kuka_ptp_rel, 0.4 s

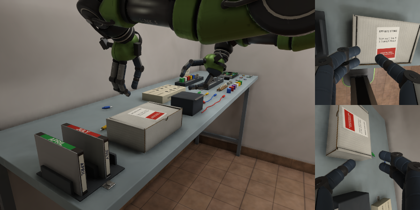R joints 17 -8 100 29 -96 -44, 487 -171 171, 61 64 -47, 61 0 79, 40, tips 0 -30 146, 12 28 147, -12 28 147. L joints -1 9 90 52 -89 91, 551 93 184, 14 -21 -97, -3 -98 21, 25, tips 0 22 145, 12 -20 147, -12 -21 147. Torso joints 843. Camera 171 544 315, 51 -81 -30, -84 -54 1

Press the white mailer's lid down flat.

R: PTP_REL {A1 0.01, A2 -0.05, A3 0.06, A4 0.00, A5 0.00, A6 -0.02}
R: GRIP(39.7)
L: PTP_REL {A1 0.12, A2 -0.13, A3 0.25, A4 0.02, A5 -0.16, A6 0.02}
L: GRIP(29.7)
